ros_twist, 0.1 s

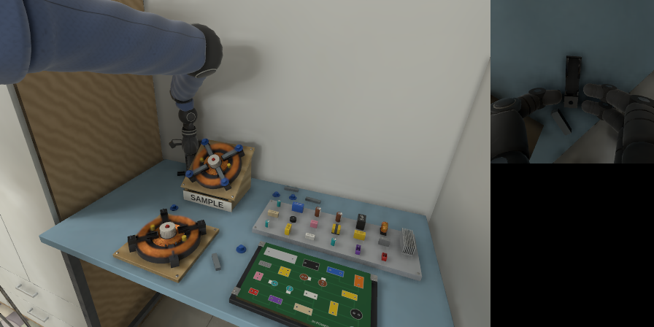R 885 87 2, -1 0 -100, 72 69 -1, 33, tips 0 -28 159, 15 27 160, -15 27 160. Base. Camera 87 -697 583, 76 48 -44, 54 -84 1

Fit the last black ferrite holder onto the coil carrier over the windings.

twist: {linear: {x: 0.000, y: 0.000, z: 0.000}, angular: {x: 0.00, y: 0.00, z: 0.00}}
gripper: {position: 0.028}
thumb: {thumb_x: 0.000, thumb_y: 0.037, thumb_z: 0.001}
index: {index_x: 0.000, index_y: -0.037, index_z: 0.003}
middle: {middle_x: 0.000, middle_y: -0.035, middle_z: 0.005}
cmd_vel: {linear: {x: 0.000, y: 0.000}, angular: {z: 0.00}}
